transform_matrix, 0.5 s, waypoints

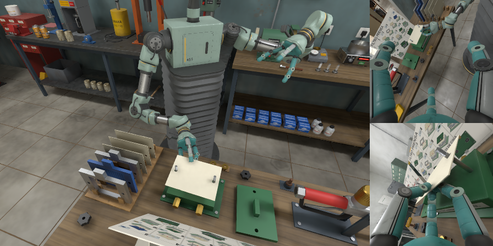R 582 -202 114, 99 -15 0, 1 1 -100, 0, tips 0 -9 146, 6 5 146, -6 5 146. L 434 220 403, 14 -78 -61, -98 -18 0, 142, tips 0 82 147, 71 -41 147, -71 -41 147. Base. Camera 1038 -381 747, -72 24 -66, 32 95 0
right matrix: -0.149 0.007 0.989 0.582 -0.989 0.013 -0.149 -0.202 -0.014 -1.000 0.005 0.114; gripper: 0.000; thumb: 0.000 -0.009 0.146; index: 0.006 0.005 0.146; middle: -0.006 0.005 0.146
left matrix: 0.110 -0.984 0.140 0.434 -0.599 -0.179 -0.781 0.220 0.793 0.002 -0.609 0.403; gripper: 0.142; thumb: 0.000 0.082 0.147; index: 0.071 -0.041 0.147; middle: -0.071 -0.041 0.147
base: 0.000 0.000 0.000

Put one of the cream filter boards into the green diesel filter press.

right matrix: -0.153 -0.377 0.913 0.582 -0.987 0.110 -0.120 -0.202 -0.056 -0.920 -0.389 0.070; thumb: 0.000 0.001 0.141; index: -0.003 -0.002 0.140; middle: 0.004 -0.002 0.140
left matrix: 0.110 -0.984 0.141 0.434 -0.600 -0.179 -0.780 0.219 0.793 0.001 -0.610 0.403
base: 0.000 0.000 0.001
